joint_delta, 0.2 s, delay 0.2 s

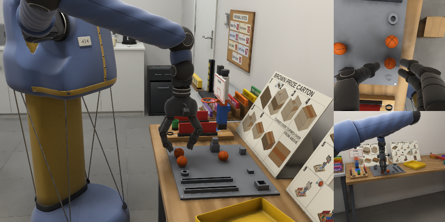R joints 110 38 -121 104 -68 10 -65, 766 -244 52, 0 0 -100, -79 -61 0, 48, tips 0 -36 177, 15 35 178, -15 35 178. Torso joints 607. Base. Camera 1294 -1224 534, -49 82 -31, 86 52 2

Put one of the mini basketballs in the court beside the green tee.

R481499498497511483500500t500500500i500499500m500500500 B500500500
